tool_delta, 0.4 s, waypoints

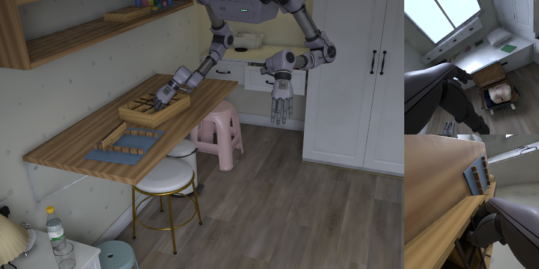R -263 823 1998, -52 79 32, -42 9 -90, 0, tips 16 38 124, 21 55 125, 5 52 125, -11 40 63, -27 36 54. L 258 658 1486, -6 100 -4, 17 5 98, 96, tips 15 12 123, 26 -105 124, 5 -106 125, -16 -106 122, -40 -102 103. Base. Camera 1757, -2 44 90, 100 4 0

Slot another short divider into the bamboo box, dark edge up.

R496499495500499500504t500498500i500503500m500503500r500500500l500500500 L500500500 B500500500
